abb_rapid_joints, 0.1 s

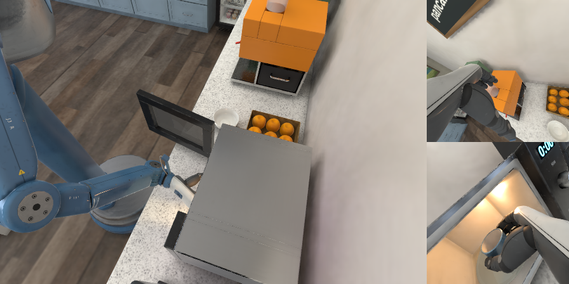R joints -20 41 -29 85 115 69 34, 477 -606 140, 96 -16 -23, -16 -99 0, 70, tips 22 13 177, 30 103 178, 5 104 178, -18 104 173, -39 100 155. L joints 89 3 -66 78 48 -99 63, 821 -152 766, 0 0 -100, -100 0 0, 136, tips 22 16 175, 30 -149 177, 6 -149 178, -18 -150 173, -40 -147 146. Torso joints 854. Camera 280 -897 1017, 26 48 -84, 89 -45 2
T_ROB_R: MoveAbsJ [-20.5,41.2,-29.3,84.8,114.8,69.5,33.5], vmax, fine, tool0;
T_ROB_R: g_MoveTo 69.6;
T_ROB_R: Set_thumb [21.9,12.7,176.7];
T_ROB_R: Set_index [29.7,102.7,177.7];
T_ROB_R: Set_middle [5.0,104.4,177.6];
T_ROB_R: Set_ring [-18.2,103.5,173.0];
T_ROB_R: Set_little [-39.1,100.0,154.8];
T_ROB_L: MoveAbsJ [89.1,3.0,-66.0,77.6,47.8,-98.8,62.9], vmax, fine, tool0;
T_ROB_L: g_MoveTo 136.3;
T_ROB_L: Set_thumb [21.5,15.5,175.3];
T_ROB_L: Set_index [29.9,-148.6,176.9];
T_ROB_L: Set_middle [5.7,-149.1,177.9];
T_ROB_L: Set_ring [-17.7,-149.9,172.6];
T_ROB_L: Set_little [-39.8,-147.1,145.8];
Set_torso [853.7];

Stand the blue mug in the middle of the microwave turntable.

T_ROB_R: MoveAbsJ [-17.7,41.9,-28.3,81.7,116.5,65.9,33.2], vmax, fine, tool0;
T_ROB_R: g_MoveTo 54.6;
T_ROB_R: Set_thumb [23.5,49.1,171.6];
T_ROB_R: Set_index [29.5,84.4,173.7];
T_ROB_R: Set_middle [5.5,92.9,174.7];
T_ROB_R: Set_ring [-17.8,98.1,172.0];
T_ROB_R: Set_little [-39.0,99.8,154.8];
T_ROB_L: MoveAbsJ [89.1,3.1,-65.9,77.8,47.9,-98.8,63.0], vmax, fine, tool0;
